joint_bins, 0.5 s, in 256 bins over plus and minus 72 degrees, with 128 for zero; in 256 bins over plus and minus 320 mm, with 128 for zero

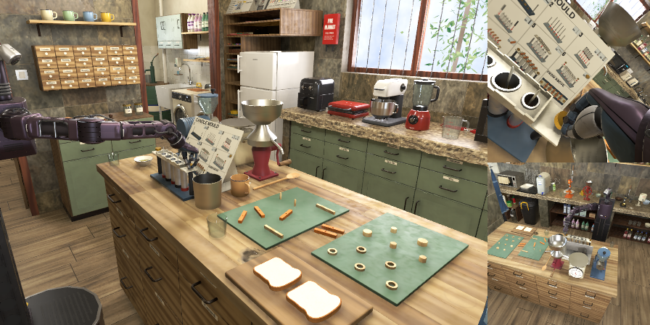R joints 90 54 -97 51 96 -47 -4, 625 -433 1051, 0 0 -100, 100 0 0, 0, tips 4 31 105, 14 25 94, 4 45 104, -8 34 52, -18 33 47. Torso joints 749. Base. Camera 9 -1658 1537, 56 76 -33, 81 -59 -1

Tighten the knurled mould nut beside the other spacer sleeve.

129 132 129 129 127 127 126 0 129 134 124 127 126 127 128 125 126 128 128 127 128 129 127 128 128 128 128
